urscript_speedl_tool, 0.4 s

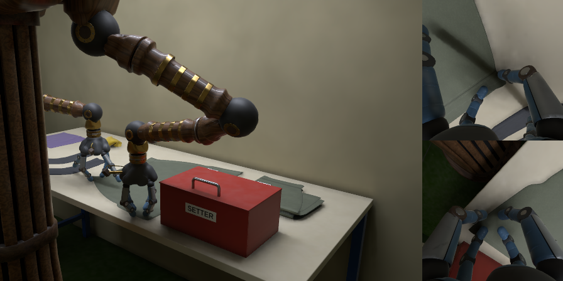R -240 607 1272, 1 100 0, 58 0 81, 40, tips 0 -30 179, 29 0 178, 0 30 179, -29 0 179. L -487 607 1598, 0 100 0, -57 0 -82, 39, tips 0 29 178, 146 0 157, 0 -29 179, -146 0 157. Base. Camera 626, 1 26 97, 100 -3 0

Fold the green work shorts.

speedl(in_tool([0.005, 0.010, 0.000, 0.00, 0.00, 0.00]), a=5) # right
rq_move(220) # right
set_thumb([0.000, 0.013, 0.000]) # right
set_index([-0.017, -0.001, -0.001]) # right
set_middle([0.000, -0.014, 0.000]) # right
set_ring([0.016, 0.000, 0.000]) # right
speedl(in_tool([-0.001, -0.009, 0.000, 0.00, 0.00, 0.00]), a=5) # left
rq_move(222) # left
set_thumb([0.000, -0.013, 0.000]) # left
set_index([0.000, 0.000, 0.000]) # left
set_middle([-0.001, 0.015, -0.002]) # left
set_ring([0.000, 0.000, 0.000]) # left
set_base([0.000, 0.000, 0.000])
